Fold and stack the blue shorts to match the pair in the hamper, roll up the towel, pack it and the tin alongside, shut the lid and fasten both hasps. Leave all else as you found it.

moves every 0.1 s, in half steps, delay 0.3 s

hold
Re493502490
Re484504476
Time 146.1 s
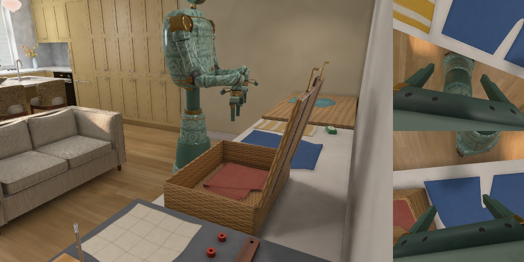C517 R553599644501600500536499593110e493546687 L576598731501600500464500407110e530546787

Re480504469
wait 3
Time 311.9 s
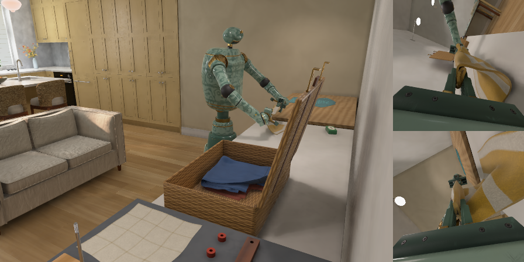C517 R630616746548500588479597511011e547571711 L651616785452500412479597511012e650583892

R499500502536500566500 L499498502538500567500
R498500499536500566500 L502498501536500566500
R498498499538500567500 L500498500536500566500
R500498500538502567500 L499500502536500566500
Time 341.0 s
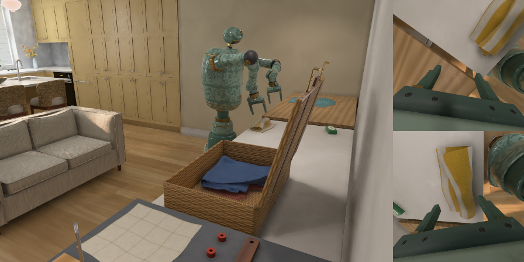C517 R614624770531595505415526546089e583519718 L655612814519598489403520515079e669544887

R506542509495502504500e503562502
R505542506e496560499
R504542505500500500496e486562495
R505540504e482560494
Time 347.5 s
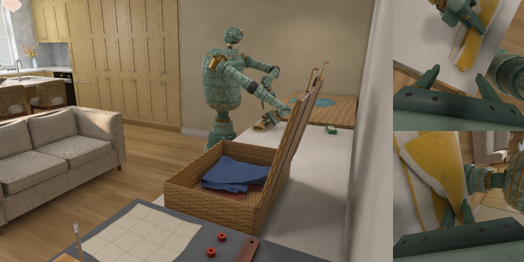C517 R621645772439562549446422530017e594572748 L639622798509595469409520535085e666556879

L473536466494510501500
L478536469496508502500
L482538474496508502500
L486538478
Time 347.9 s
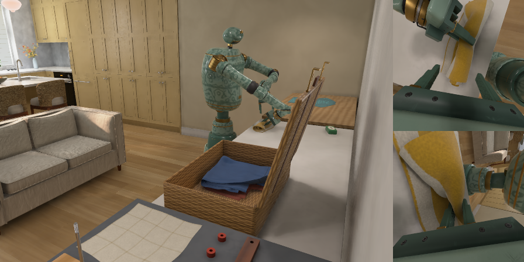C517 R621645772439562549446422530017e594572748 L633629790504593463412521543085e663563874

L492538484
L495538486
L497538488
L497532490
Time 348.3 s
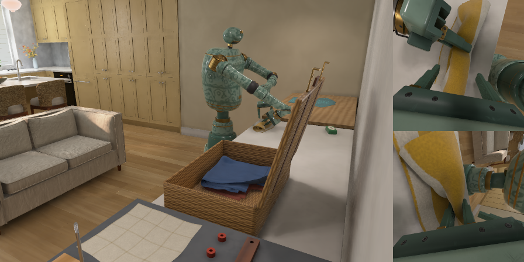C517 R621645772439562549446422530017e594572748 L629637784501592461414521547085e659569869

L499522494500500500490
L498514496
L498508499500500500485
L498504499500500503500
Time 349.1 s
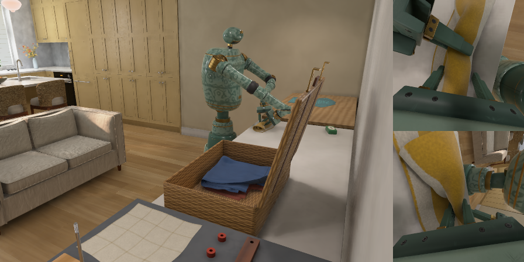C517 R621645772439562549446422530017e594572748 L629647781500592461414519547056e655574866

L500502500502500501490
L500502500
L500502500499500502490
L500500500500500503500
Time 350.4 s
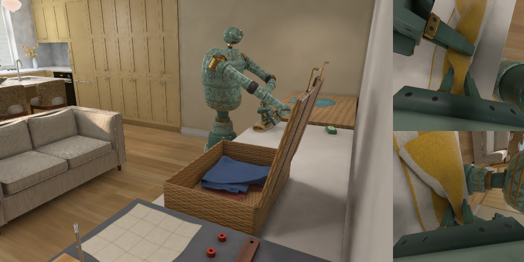C517 R622645772439562549446422530020e594572748 L629647781498593462414517548024e655574866

R498494499501500498500e491502489 L500500500500500503500
R502490497500500497500e491496479
R507486493497500493504e490494473 L500500500502500504500
R511484488497502493500e489492475 L499500502502500504500
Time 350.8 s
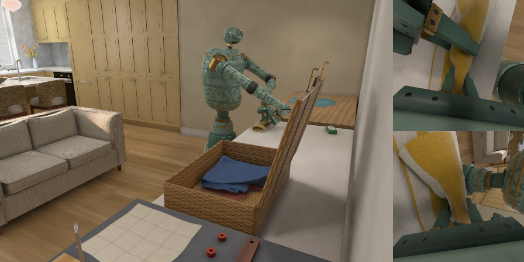C517 R621644772439562549445422530037e593572747 L629647781497593463413516547020e655574865

R515480486499502492500e489494477 L500500500502500504500
R515478486499502492500e488496476 L500500500502500504500
R513478485497502490506e486496475 L500500500502500504500
R508480486495502489500 L500500500502500504500
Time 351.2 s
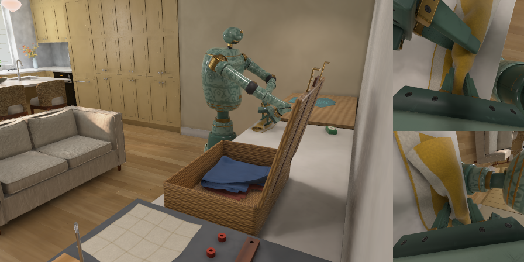C517 R623641770441565549443424531041e591571742 L629647781495593464413514547020e656573865

R502480487497504488505 L500500500504500505500
R499480487497504483500 L500500500506500509500
R498478486495504479504 L500500500507500515500
R497478488494504478500 L500500500508500516500
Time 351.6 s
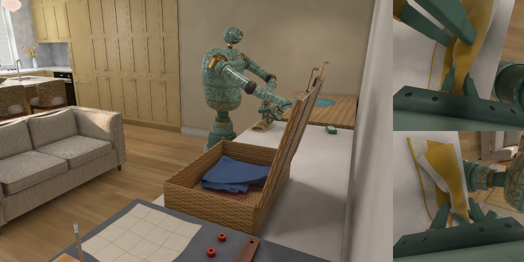C517 R626637767447570548438429534047e588570736 L629647781492593465413510547020e656573865

R497478488495504479505 L500498500507500515500
R497480488495504479500 L500498500507500515500
R497482488495504479505 L500500500507500517500
R497484488495504479500 L501500498507500517500
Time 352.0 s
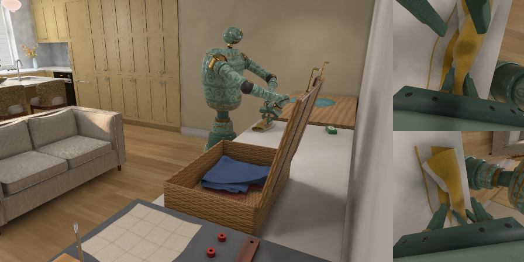C517 R625633764459578547430440538056e580567725 L629647781484594469412500548020e656572864

R497486490495502479505 L501498498508500516500
R497490493495502479500 L503498500507500515500
R499494494495504479500 L503498500505500516500
R500498497492502480500 L500500500507500517500
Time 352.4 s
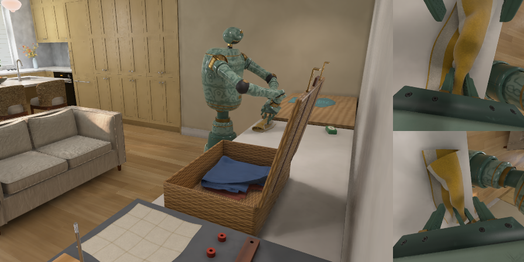C517 R625629761473585545422453542066e572565717 L630647781473593474413488547020e656571862

R500500500488500482504 L501498498508500516500e496498482
R500500500486500482500 L501498498508500516500
R500500500485500484500 L501496498507500517500
R499500502486500485500 L500498500509498519500
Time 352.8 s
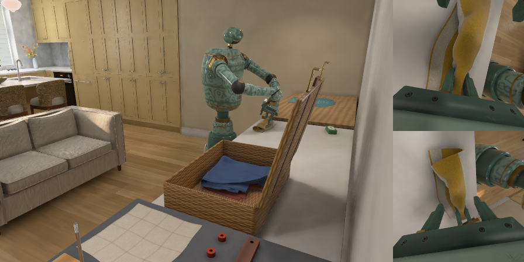C517 R625627760487590541417468545071e564565713 L630647780462590478415475546019e655572860

R499502502487500483505 L500498500509498519500
R499502502486500482500 L500498500509500519500
R499500504486500482500 L502496501509500519500
R500500507487500483500 L501496498509498519500
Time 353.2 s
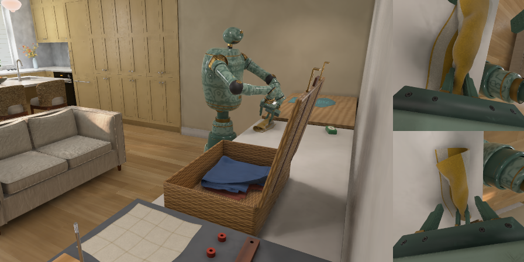C517 R625627760499595532414483548075e561565711 L631646780451586483419462544019e653572857

R500500507486498485504 L501498498509498519500
R500500507485498484500 L501496498509500519500
R500500510486500482500 L503496500509500519500
R502500511486500482500 L503496500509500519500
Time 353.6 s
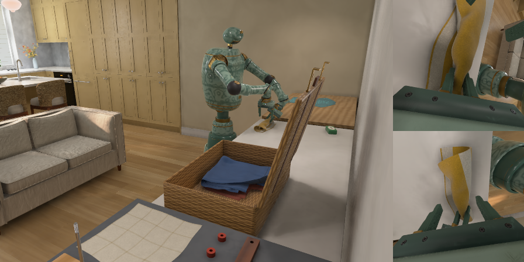C517 R625628761511597523413499549080e557566711 L631646780440579488425448541019e650574852

R501500513486500485500 L501496498510500517500
R501500508493500490500
R500500503498500496503 L497500500502500504500
hold
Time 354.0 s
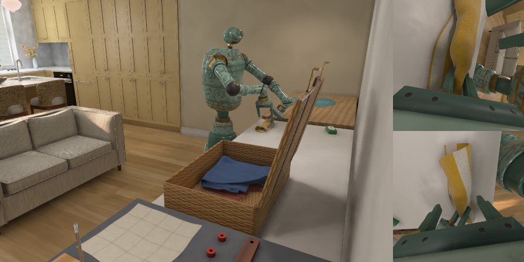C517 R625628763523596512413515547084e556568711 L632645780429570492433436537019e645574843

hold
hold
hold
hold
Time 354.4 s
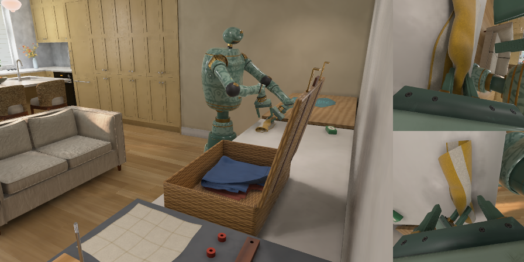C517 R625628764527596509414520547087e555569711 L632645779426567494436432535019e640574838

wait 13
R501514506497500500500
R503528510
R503532512496500502500
R503530510496502502500
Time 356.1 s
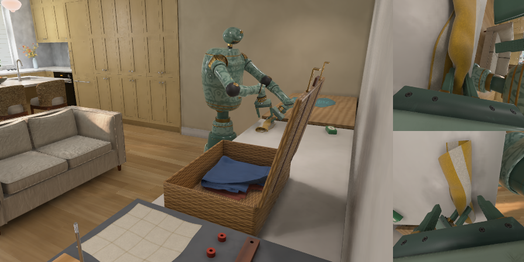C517 R625628764527596509414520547087e556569711 L632645779426567494436432535019e641574838

R501530508
R503532507497500500500
R504532505
R504532505
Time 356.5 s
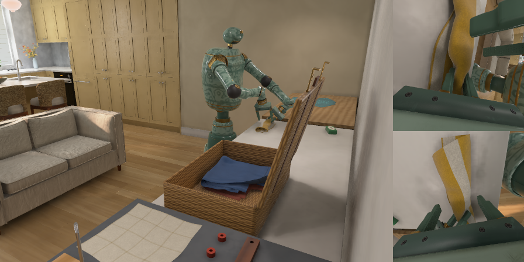C517 R626635766526596506414520547087e558573714 L632645779426567494436432535019e641574838

R504532505
R504528505500500500493
R502520501
R502512501500500500484
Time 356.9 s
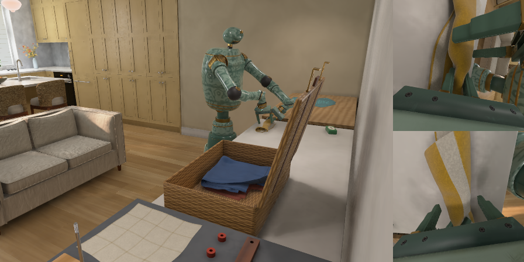C517 R627642767526596505414520547087e559576717 L632645779426567494436432535019e641574838

R500506500
R500504500500500500476
R500504500502500501500
R499502502502500501491
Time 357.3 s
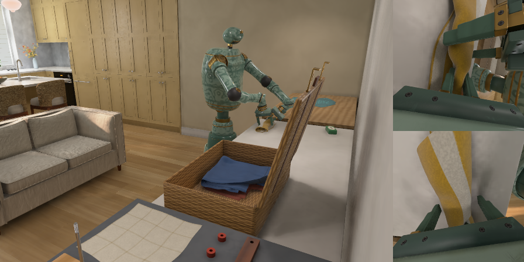C517 R628646768526597505414520547087e559578719 L632645779426567494436432535019e641574838

R499502502
R500502500502500501490
hold
R500500500499500502492
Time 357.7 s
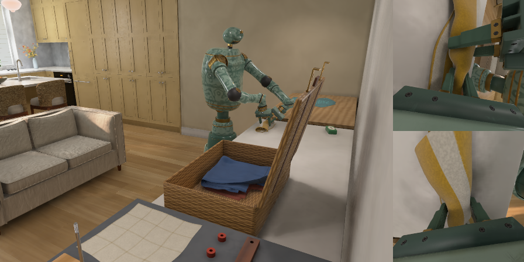C517 R628647767525597506414519547053e559578719 L632645779426567494436432535019e641574838

R500502500499500502500
R499502502502500501490
hold
R500500500
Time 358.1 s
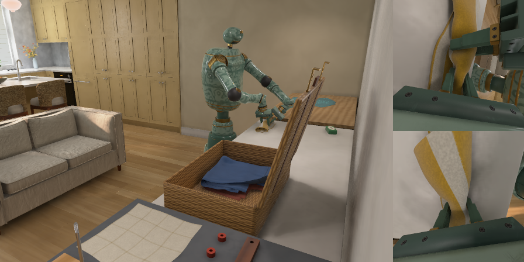C517 R628648767524597506414518547036e559578719 L632645779426567494436432535019e640574838

hold
hold
hold
R500502500499500502495 L499498502500500500505
R500502500500502503490 L499496502500500500512
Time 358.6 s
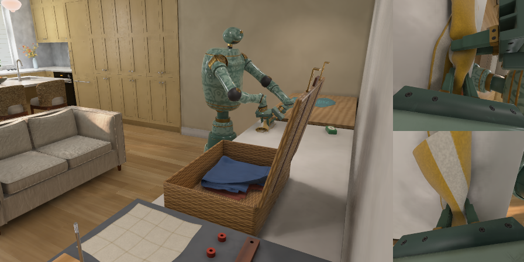C517 R628648767524597507413518547027e559578719 L632645779426567494436432535019e640574838

L502494501498500499500
R500502500502500501494 L502494501498498499506
L502492501
L502490501498500499503
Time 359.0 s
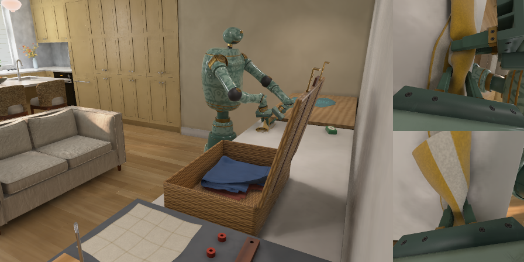C517 R628648767522597507414516547021e560578720 L632645780426567494436432535031e641574839

R501502498500502503500 L504488498498500496500
R500500500502502504500 L510488500497500493500
R500500500502500504500 L514484501497500493500
R500502500502500504500 L517480500495500494504
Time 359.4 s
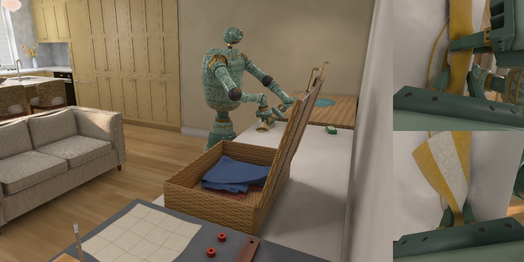C517 R628648767522597508413516547019e560578720 L632643780427568493435433536040e644574842

R500500500502500504500 L518478503495500494500
R501500498502500504500 L519478504496500492503
R501500498502502504500 L518476506497500490500
R501500498504502505500 L514476508495502486504
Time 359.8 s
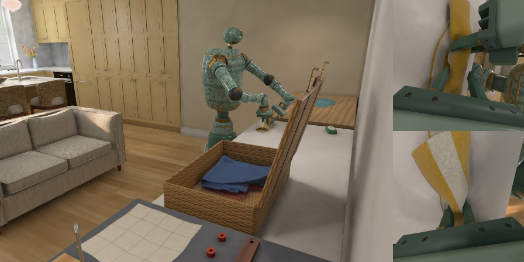C517 R628648767519598509413512548019e561578720 L635640780431572491431438537044e648572846

R500500500504500508500 L513478512495502484500
R500500500506500512500 L517476517491502481503e528488547
R500500500507500515500 L518474520492502480500e526488549
R501500498507500515500 L518472523492502480504e526482549
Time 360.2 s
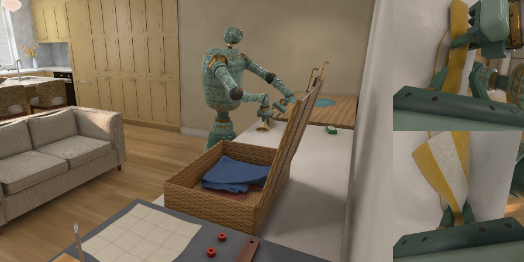C517 R628648767515598511413508548019e562577720 L639635781437577489426445540051e653569852

R501500498507500515500 L517474525492502480500
R501500498508502516500 L517474527492502480503
R501500498508502516500 L517476527492502480500
R503498500508500513500 L518478526494502481503
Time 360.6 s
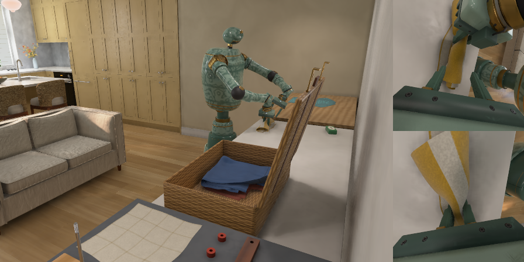C517 R628647767505599515412497548019e565576721 L642629786449585485419459543058e659566862

R503498500508500513500 L517482525498494482500
R502500497507500515500 L516482522502488484500
R502500497507500515500 L518482523503484485500
R503500500507500515500 L517482525505484486504
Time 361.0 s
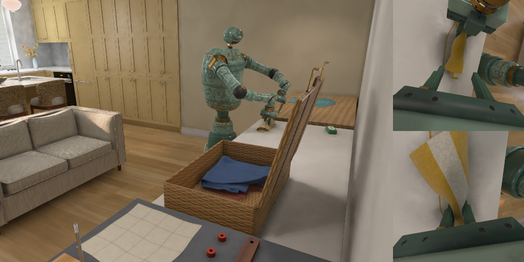C517 R629647767495598521413486547018e569575722 L646625791462591482415474545064e663562871

R503498500507500515500 L515482523505484486500
R501498498508500516500 L515484523503482485500
R501498498508500516500 L517486525503482485500
R502498501507500515500 L517486525503484485505
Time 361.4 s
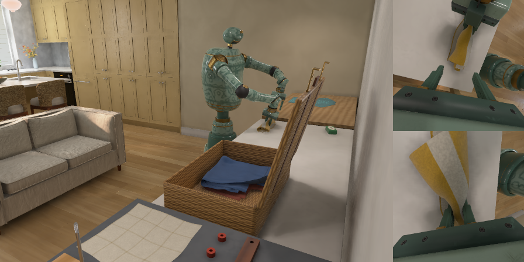C517 R630647767485595526415474546018e573574724 L650621796475595480408483534068e666557878

R500498500507500515500 L517486525506484485500
R500498500508500516500 L516486526506484485500
R501498498508500516500 L514486525503484485500
R503498500507500515500 L514486525503484485504
